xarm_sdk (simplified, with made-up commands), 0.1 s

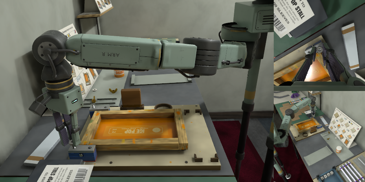R 764 390 90, 0 0 -100, 87 -50 0, 18. Base. Camera 529 888 454, 9 -90 -42, -100 -7 -7
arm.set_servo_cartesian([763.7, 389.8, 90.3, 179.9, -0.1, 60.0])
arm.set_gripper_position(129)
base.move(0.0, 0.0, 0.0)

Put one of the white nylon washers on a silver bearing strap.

arm.set_servo_cartesian([763.6, 390.8, 78.3, 179.9, -0.1, 60.1])
arm.set_gripper_position(76)
